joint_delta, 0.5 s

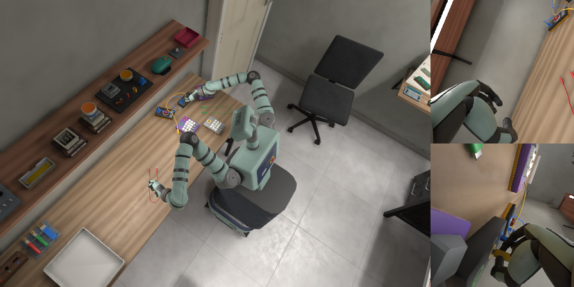R joints 111 70 -105 94 -153 -4 -173, 713 -160 43, 85 7 -53, -7 100 1, 1, tips 14 29 90, 16 49 92, 5 38 53. L joints 146 30 87 123 -22 -139 -82, 394 513 242, 38 24 -89, -92 23 -33, 14, tips 14 -21 90, 14 -58 91, 5 -36 62. Torso joints 98. Base. Camera 39 744 1533, 18 -44 -88, -82 -56 12

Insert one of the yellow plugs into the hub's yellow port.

R516501488503502500506508t499494500i499507499m500500501 L501501499501500499499499t500500500i500500500m500500500 B500500500
